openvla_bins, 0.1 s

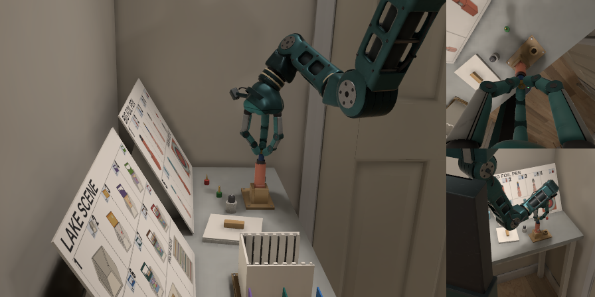R 92 0 1191, -3 95 31, 95 -7 31, 8, tips 0 -10 152, 12 7 152, -11 7 152. Base. Camera 511, 3 -95 -31

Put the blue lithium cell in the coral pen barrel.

128 130 129 128 128 128 0 128 128 128 128 128 128 128 128 128 128 128 128
